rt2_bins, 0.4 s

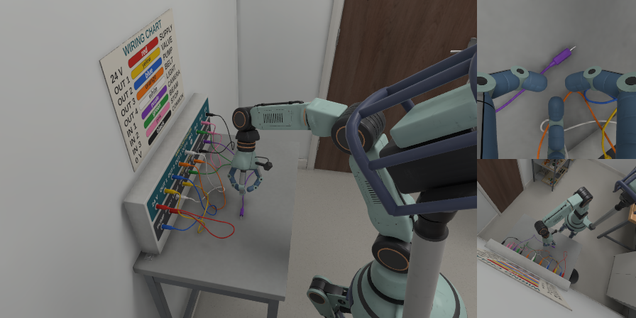R 458 4 67, -11 37 -92, 69 70 20, 22, tips 0 -20 132, 16 9 132, -17 9 132. Base. Camera 131 664 829, 35 -68 -64, -89 -45 -2

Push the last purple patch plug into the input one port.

0 127 131 122 128 128 129 214 128 128 128 128 128 128 128 128 128 128 128 128
